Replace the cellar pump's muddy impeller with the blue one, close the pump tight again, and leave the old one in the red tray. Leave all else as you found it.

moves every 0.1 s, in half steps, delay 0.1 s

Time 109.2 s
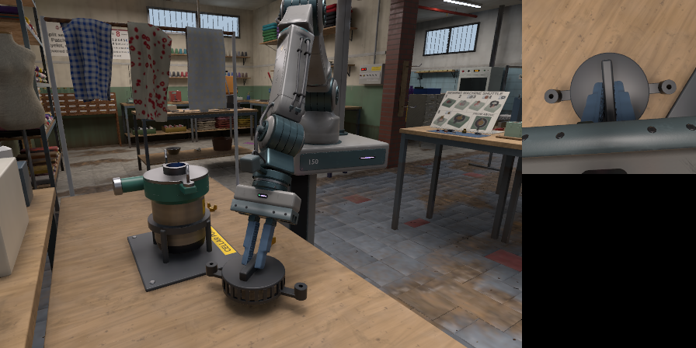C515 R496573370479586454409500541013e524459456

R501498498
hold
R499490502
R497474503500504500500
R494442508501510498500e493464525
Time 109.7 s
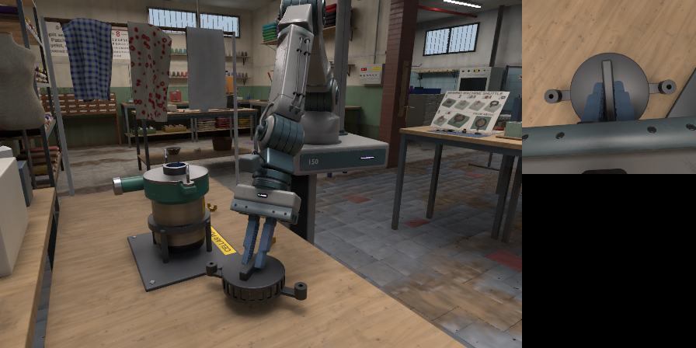C515 R496573370479586454409500541013e524459457

R490410512501516498500e491448539
R483382515501522498500
R483372517501524498500
R485366516501524498500
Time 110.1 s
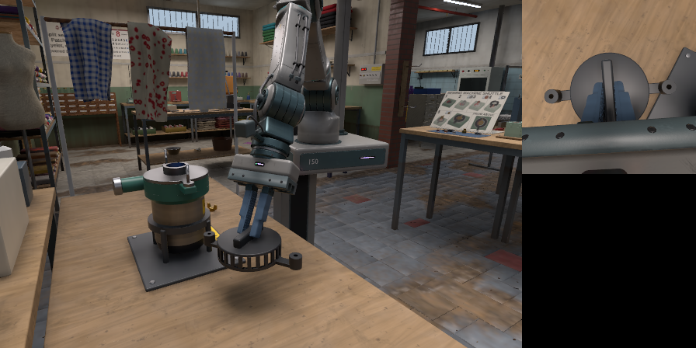C515 R494553373474587457415500552013e523446467

R483366517501524498500
R477376522501526498500
R468396533503526500500
R448426551502526501500
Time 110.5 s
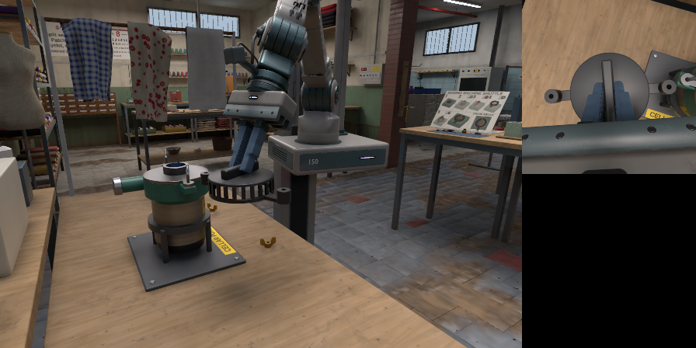C515 R491530376469587462423500564013e525438474

R428460570499524502500e489470545
R412488586499524502500
R405502595499524502500
R406506597499524502500
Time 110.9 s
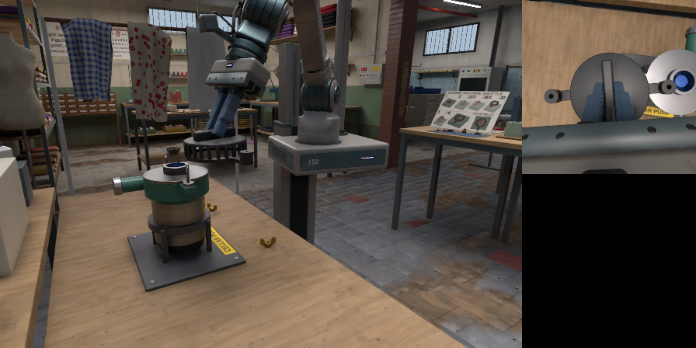C515 R477520389462587468435500576013e524432483

R409506593499524502500
R423506579499520502500
R445502556500514503500
R469500532502508501500
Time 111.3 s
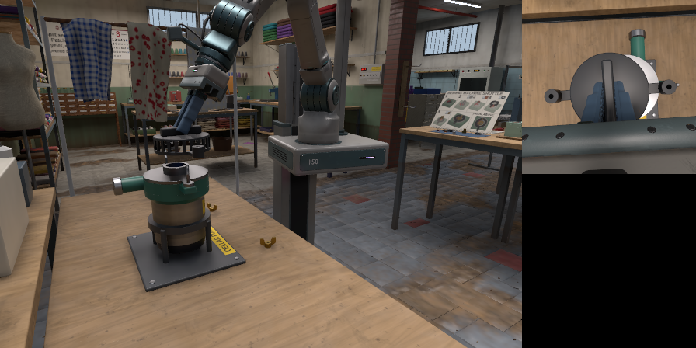C515 R459522407457586474448500586013e522428490

R486500514
hold
hold
hold
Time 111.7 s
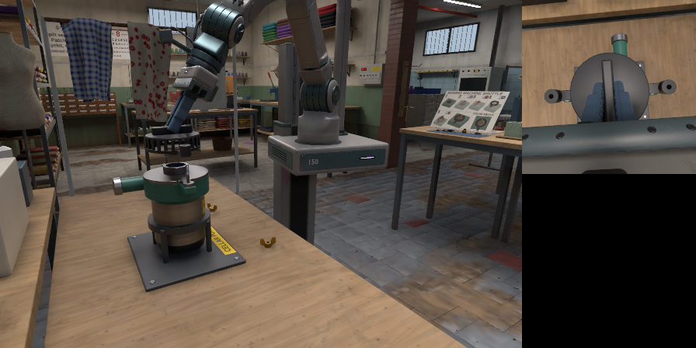C515 R455522411456586476452499588013e521428491

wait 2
R501500498
hold
R501500498
hold
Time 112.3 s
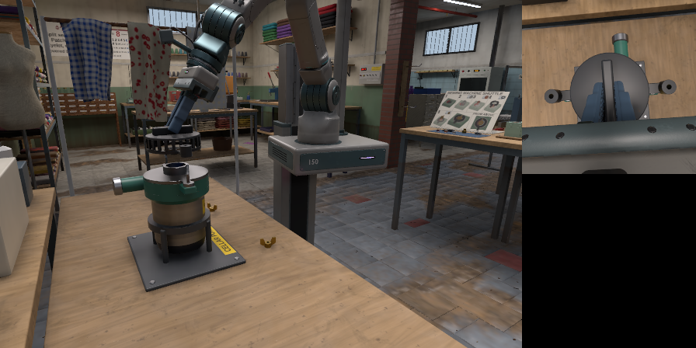C515 R455522411456586476451499587013e521428491

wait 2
R500508500
R502516501
R500522500
R500520500
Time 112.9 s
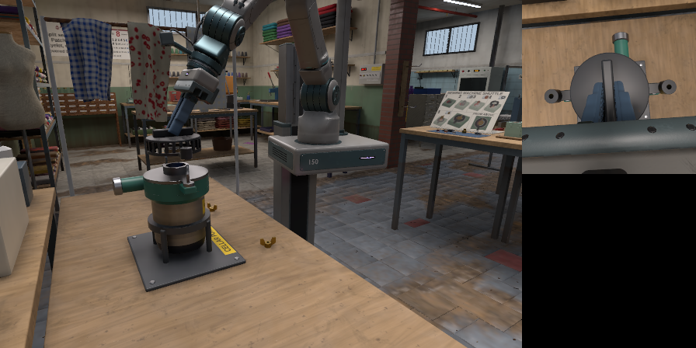C515 R455523411456586476451499587013e521428490

R500518500
R500514500
hold
hold
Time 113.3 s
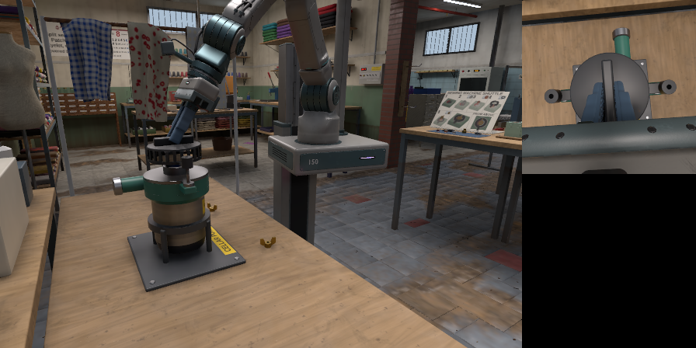C515 R455527411456586476452499587013e520430488

hold
R502516501
R500532500
R500536500
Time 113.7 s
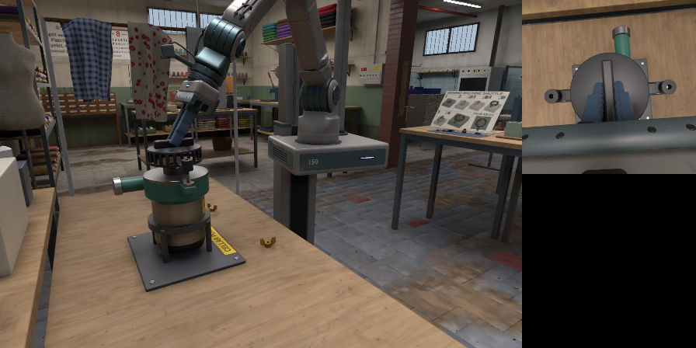C515 R455530411456586476452499588013e520430488

R500526500
R502514501
hold
hold
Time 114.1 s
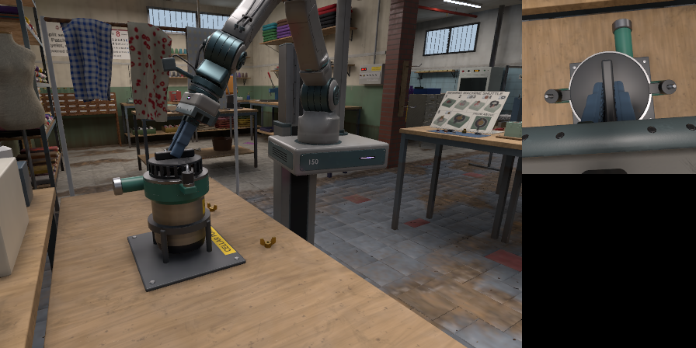C515 R455534411456586476452500587013e520432485

hold
R500502500501500498527
hold
hold
hold
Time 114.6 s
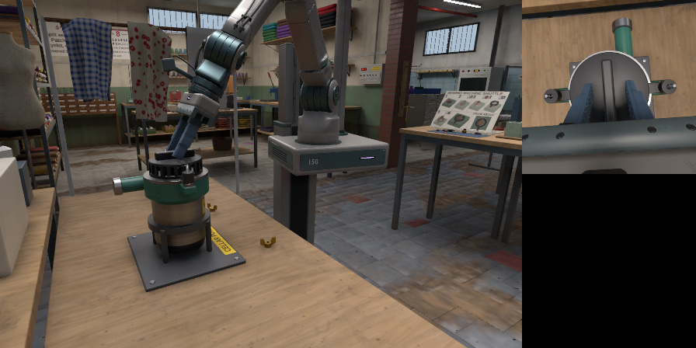C515 R455534411456587476452499587040e520432485

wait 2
R500488500
R501476506
R503456525503496497500
R507444552508492493500e494466565
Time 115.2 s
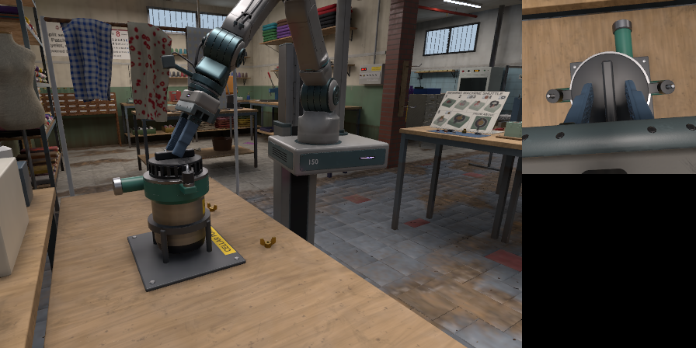C515 R455532411456587476451499587040e520431486

R510446583512490489500e494458583
R516466608514488486508
R516500616517484483500
R518530615517482483500
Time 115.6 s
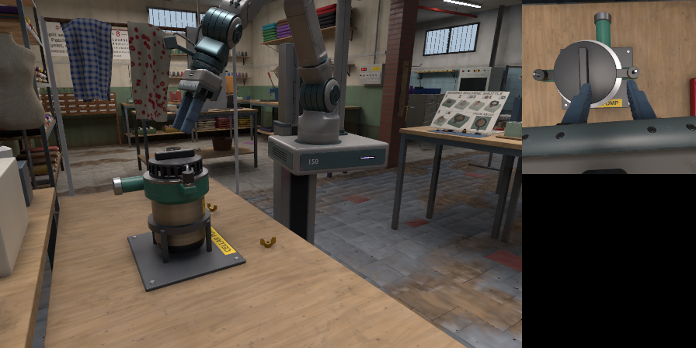C515 R457523426463591480446497584048e520423501

R515568599517484483500
R513596583517484483500
R513614570517484483500
R511620566515482481500
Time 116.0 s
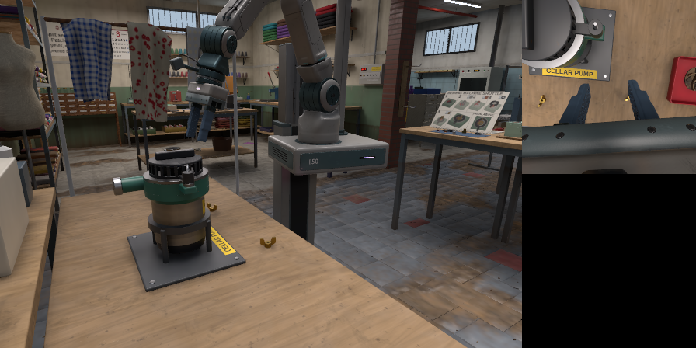C515 R460537448478597488434494575048e513424507

R513620567514482480500
R511620568514484480500e418548490
R510614564512484482500e419554491
R511606560510484485500e425556491
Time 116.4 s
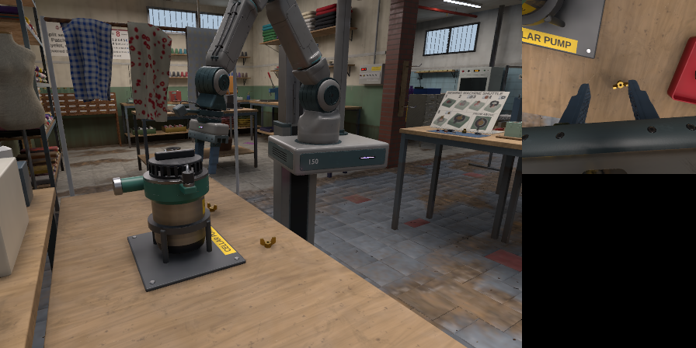C515 R463561462492600495425497566048e498433505

R509582546507488488500e444546493
R506554531506492492500e463534495
R501526514e481518498
Re494506498
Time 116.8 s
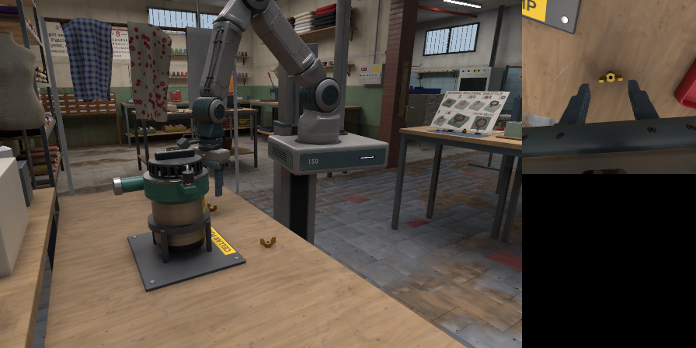C515 R464575469500600500420500560048e490440504

hold
hold
hold
hold
R500512500
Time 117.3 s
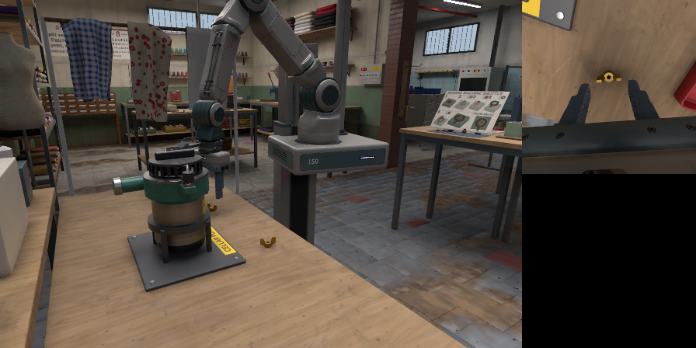C515 R464577470500600500420500560048e489440503

R500526500
R501536498
R501534498
R500528500
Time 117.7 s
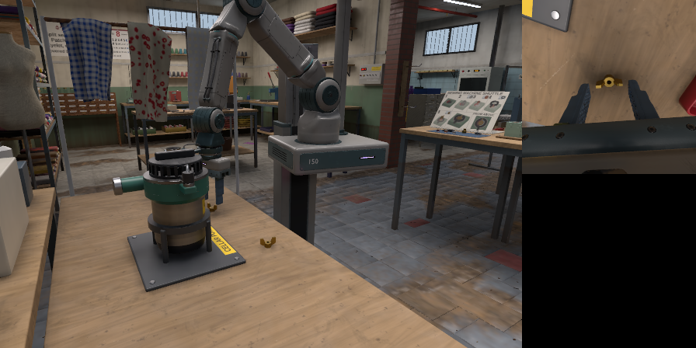C515 R464582470500600500420500560048e487443501

R500522500
R500512500
hold
hold
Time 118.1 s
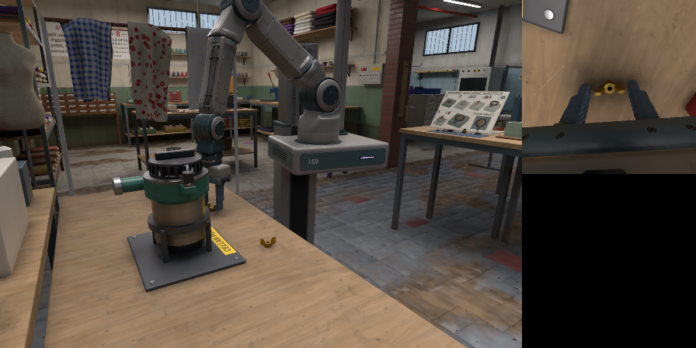C515 R464585470500600500420500560048e485446499

R500500500500500500460
R500500500500500500460
R500500500500500500465
hold
R500498500
R500488500
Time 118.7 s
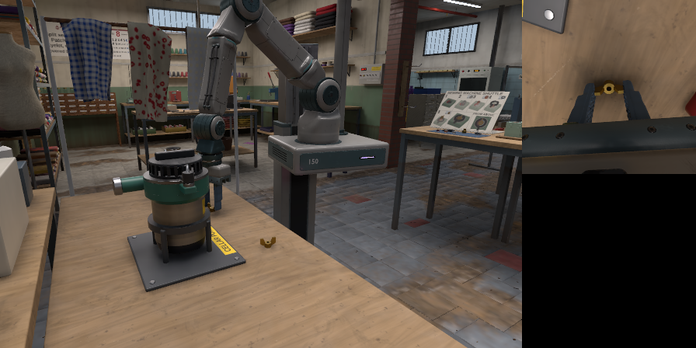C515 R464585470500600500420500560035e485446499

R502478501
R502470501
R500472500
R500482500
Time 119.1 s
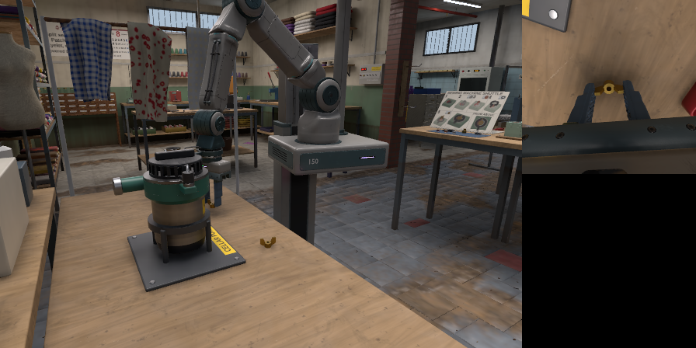C515 R464582470500600500420500560035e487444500

R500492500
R500498500
hold
hold
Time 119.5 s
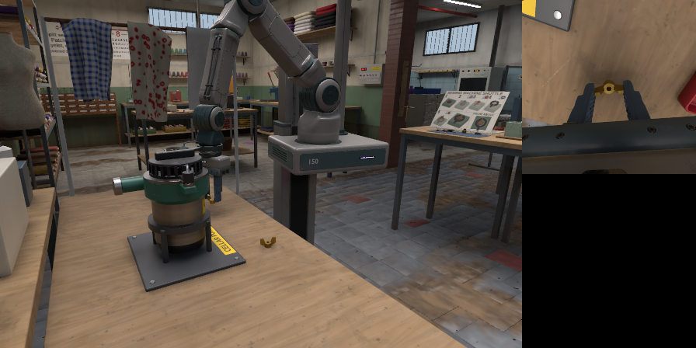C515 R464579470500600500420500560035e488442502

R496484492500492500500
R493464484500482500500
R484434469500466500500
R480412458500454497500
R476394447498446499500
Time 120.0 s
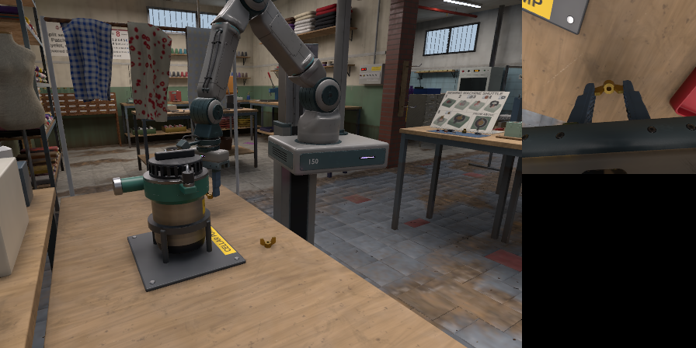C515 R462570465500600500411500546035e490438507

R476388444500444500500
R475388441500442500500
R471394438500440500500
R465406428500440500500e489508501
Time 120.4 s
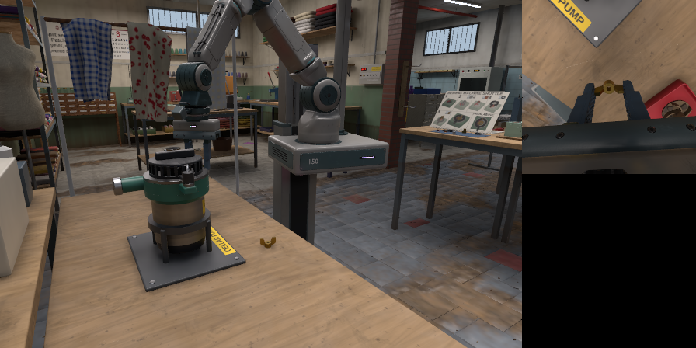C515 R458551456500600500401500513035e493434511

R461416417500442500500e476524485
R459426410500444500500
R461436412500448500500
R471452430500460500500
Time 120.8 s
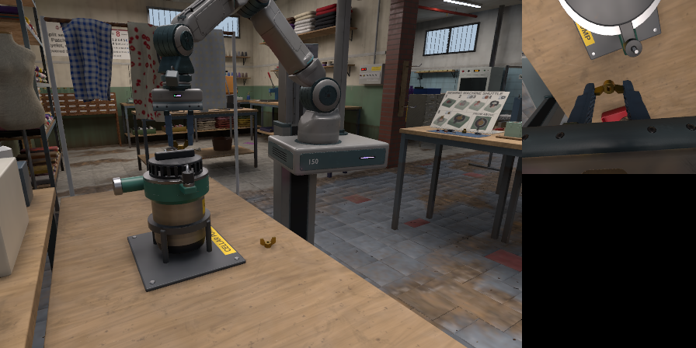C515 R450532440500600500404500472035e490437509

R480470455500474500500
R491486480500486500500
hold
R498500499
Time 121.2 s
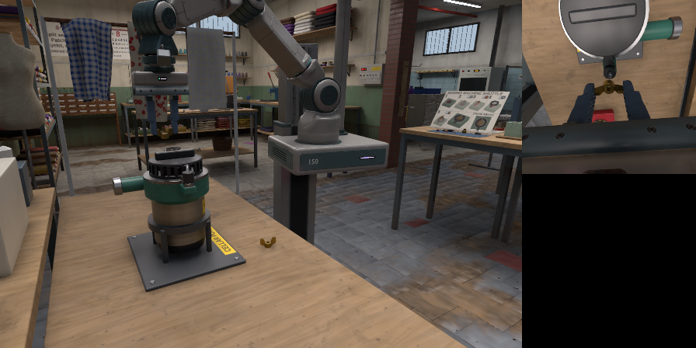C515 R446525429500600500412500452035e487442504

hold
R500500500
R500506500
R500514500
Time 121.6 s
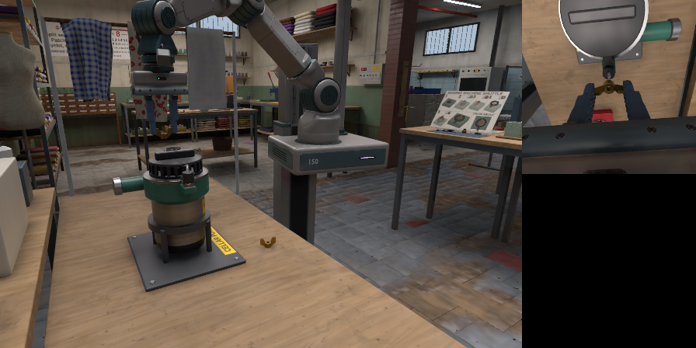C515 R446525429500600500412500452035e487443503

R499522502
R500526500
R500526500
R500526500
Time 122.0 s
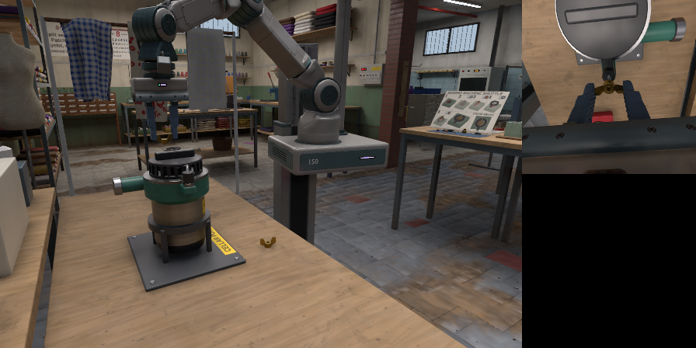C515 R445529429500600500412500452035e486444503

R500524500
R500520500
R500514500500502500500
R500506500500506500500
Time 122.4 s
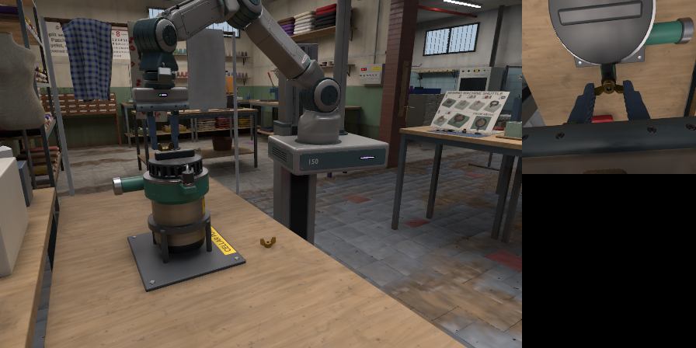C515 R445534429500600500412500452035e485445502

R500504500500526500500
R500504500500556500500
R498504499500586500500e513494487
R498504499499606502500
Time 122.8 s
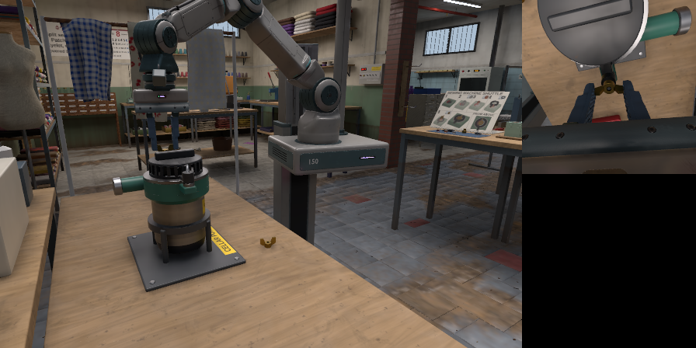C515 R445534429500600500403500476035e487444500

R498504499499616502500
R498504499499620502500
R498504499499622502500
R498504499499622502500e524492480
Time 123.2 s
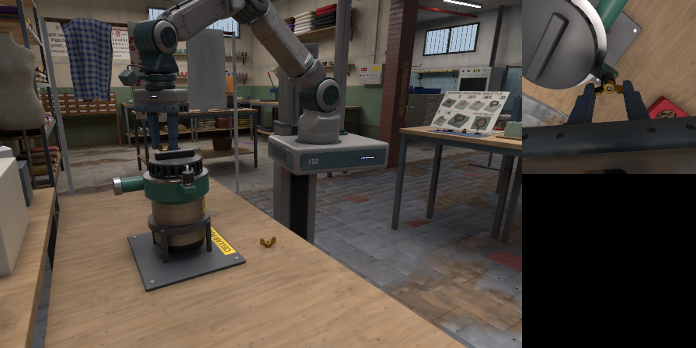C515 R445534429500600500410500543035e490442497

R498502499499616502500
R498502499499604502500
R498500499500576500500
R500496500500540500500
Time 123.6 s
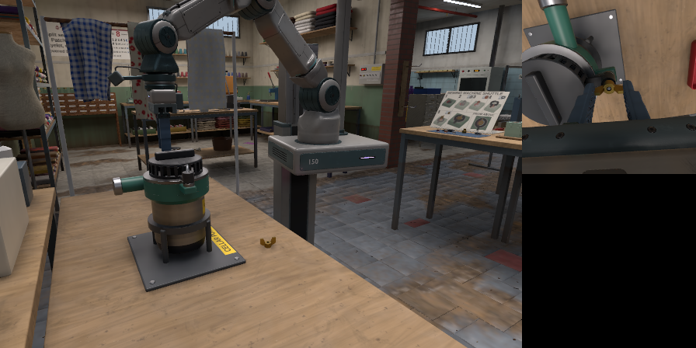C515 R445535429500600500468500595035e495441493

R500492500
hold
hold
R500492500500500500513
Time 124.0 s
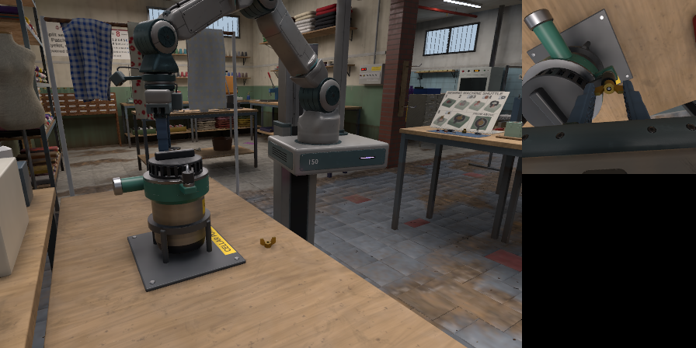C515 R445535429500600500485500599035e496441492

hold
hold
hold
R500494500
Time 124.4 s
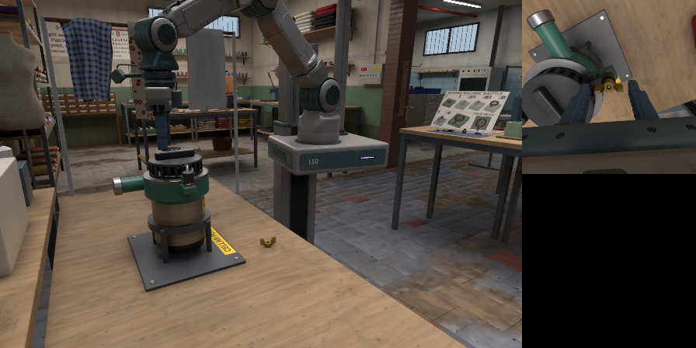C515 R445533429500600500485500599048e496440492

R500480500
R490476500
R472486500
R466498501
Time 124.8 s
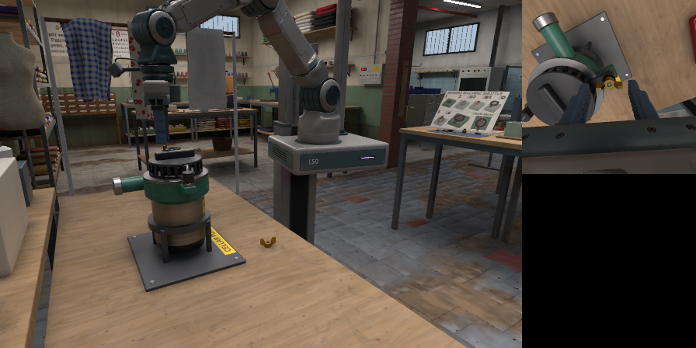C515 R444530429500600500485500599048e497440493

R477500502
R496500502
hold
R500500500500500500460
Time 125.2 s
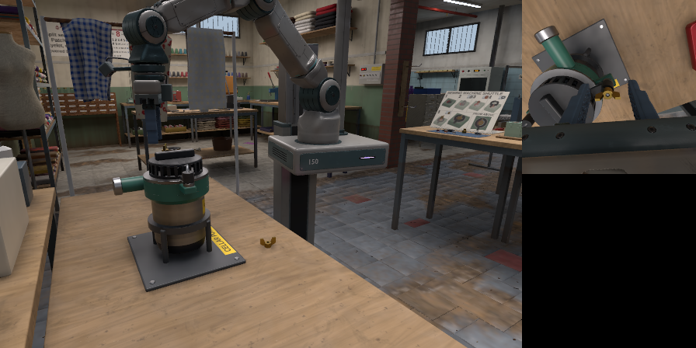C515 R440530430500600500485500599048e494442492

R498500499500500500460
R500500500500500500469
hold
hold
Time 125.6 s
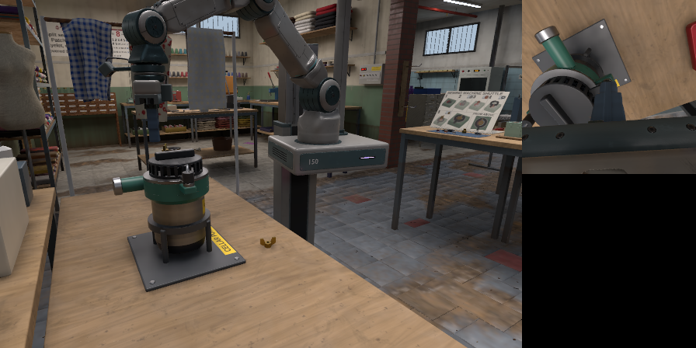C515 R440530429500600500485500599000e494442492

hold
R500508500
R500522500
R504526508500496500500
R507514523500492500500
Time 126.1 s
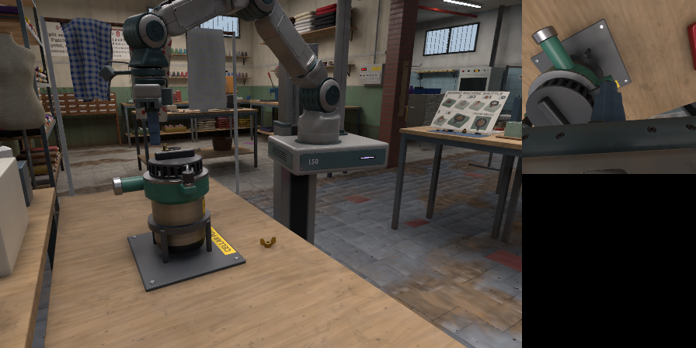C515 R440533429501600500484500599000e494443492

R520502532500488500500e509476528
R540498527500486500500e517468529
R552500506500484500500
R550500479500484500500
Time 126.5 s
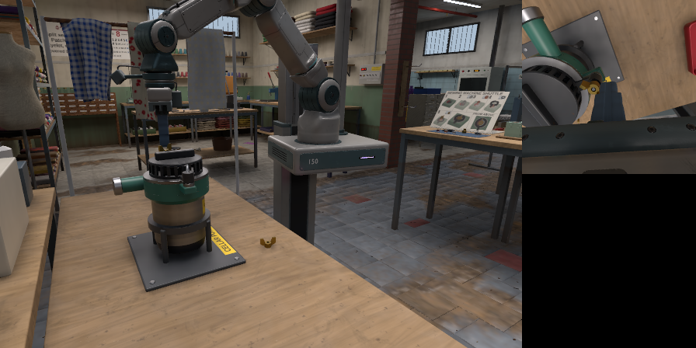C515 R447534435500600500475500597000e497437497

R531500456500486500500
R505502443500486500500
R478500451500486500500
R454500471500486500500
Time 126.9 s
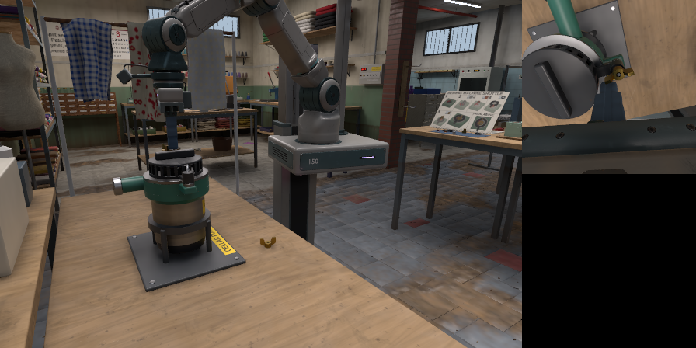C515 R449534425500600500465500594000e496441491

R444500499500486500500
R450500527500486500500
R472500547500486500500
R499498558500486500500
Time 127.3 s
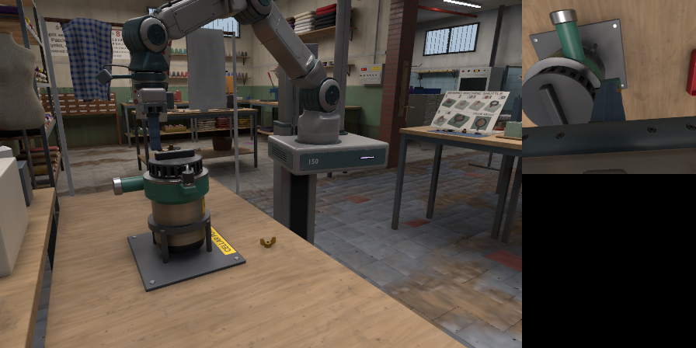C515 R440534428501600500456500590000e492444493

R526498547500484500500
R551498526500484500500
R557500497500486500500e522478510
R546500468500486500500e513496493
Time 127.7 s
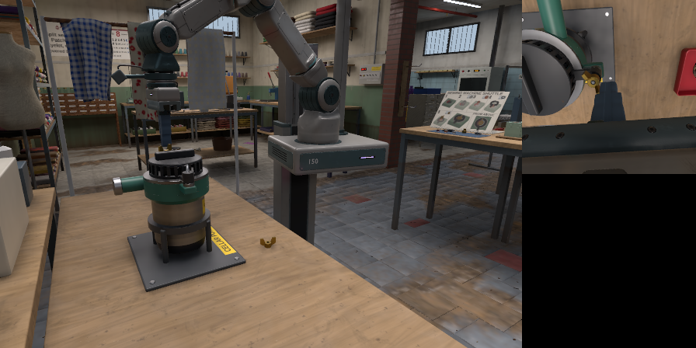C515 R446534435500600500447500585000e495439497

R522500451500486500500e498514477
R497500443500486500500
R468500456500486500500
R449502477500486500500
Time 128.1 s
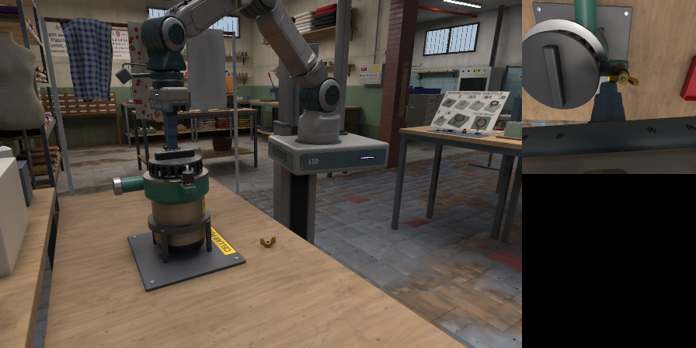C515 R450533426500600500440500580000e495440494

R445502507500486500500
R457500537500486500500
R480498553500486500500
R509500556500486500500
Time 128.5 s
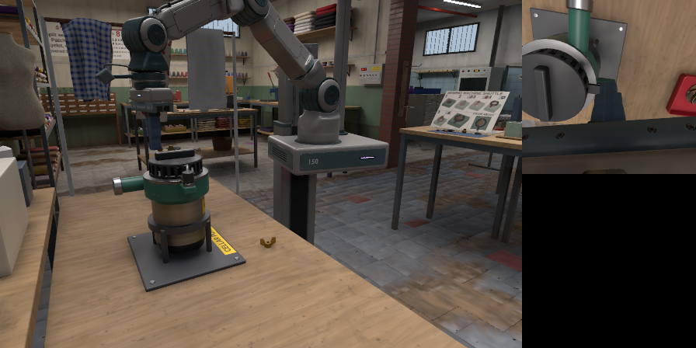C515 R440534428501600500432500573000e490445493

R537500540500486500500
R555500518502484501500
R553498489502484501500
R540500460500486500500
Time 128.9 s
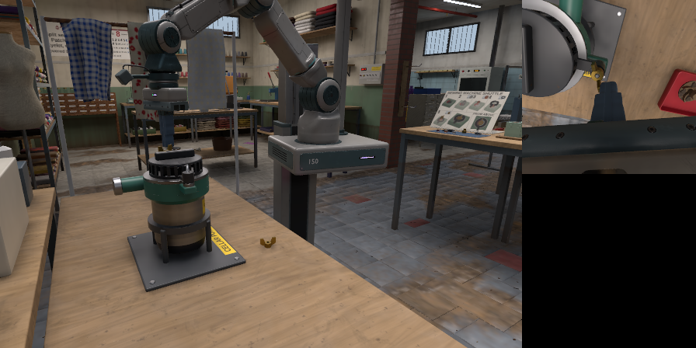C515 R448534434500600500424500564000e495438499

R516500446500486500500e492522475
R487500446500486500500
R461500463500486500500
R446500487498486499500
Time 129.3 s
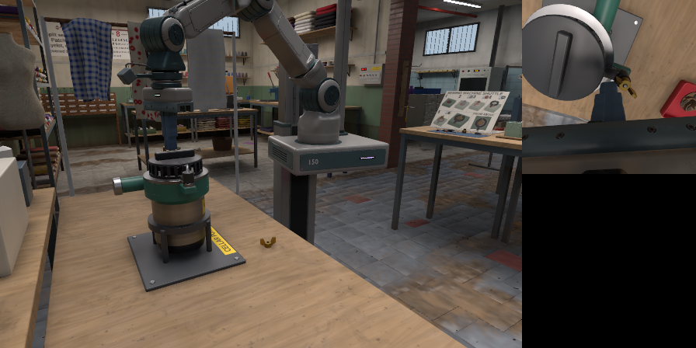C515 R449534425500600500418500558000e493442495

R448500517500486500500
R462500544500486500500
R489500555500486500500
R518500554500486500500
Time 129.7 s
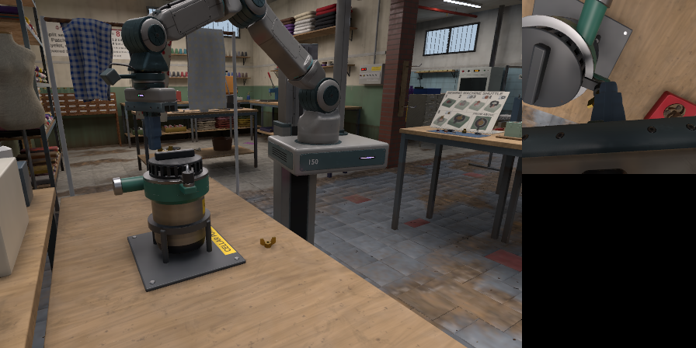C515 R440534429500600500413500549000e488446495

R541500536500484500500
R556500507500484500500
R552500478500486500500
R534500455500486500500
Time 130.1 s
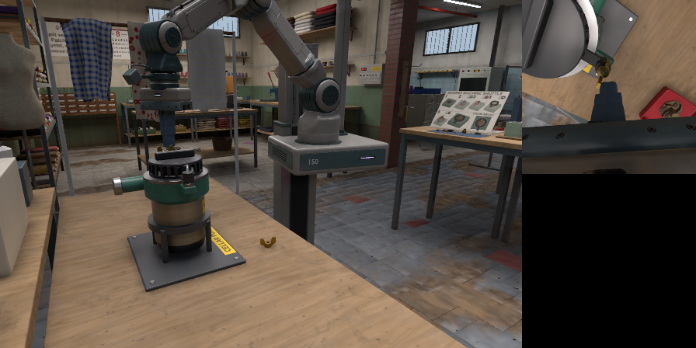C515 R448534434500600500408500540000e492439501

R508500452500486500500
R491500464500486500500
R488490483500488500500
R495476496
